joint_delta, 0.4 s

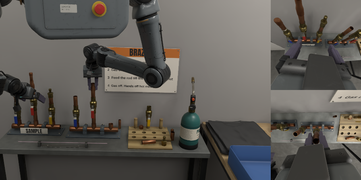R joints -6 18 -33 120 2 -94 46, 369 -128 1043, 26 -5 -97, -20 -98 0, 24. L joints -29 29 -13 115 -17 -24 18, 375 171 1006, 67 -42 -62, -53 -85 0, 94. Torso joints 672. Base. Camera -934 153 1472, 88 -36 -32, -37 -93 3

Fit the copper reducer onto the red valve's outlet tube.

R500494505497499497494513 L500500500501500499501500 B500500500
